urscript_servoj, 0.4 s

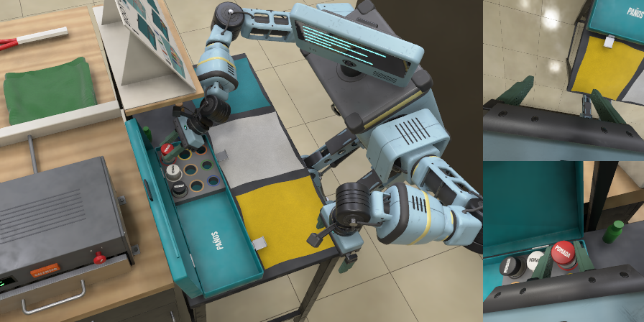R joints 135 20 -108 93 48 -64 -93, 689 -66 74, 77 2 -64, 2 -100 0, 39. L joints 25 114 29 106 119 -101 27, 406 439 229, 0 0 -100, 0 -100 0, 110. Torso joints 308. Base. Camera 819 783 1278, -23 -51 -83, -94 35 5
servoj([2.3582, 0.3536, -1.8833, 1.6210, 0.8461, -1.1235, -1.6197]) # right
rq_move(165) # right
servoj([0.4389, 1.9883, 0.5066, 1.8512, 2.0721, -1.7613, 0.4672]) # left
rq_move(0) # left
set_torso([0.308])
set_base([0.000, 0.000, 0.0000])

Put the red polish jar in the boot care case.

servoj([2.3409, 0.3506, -1.8890, 1.6120, 0.8279, -1.1148, -1.6124]) # right
rq_move(178) # right
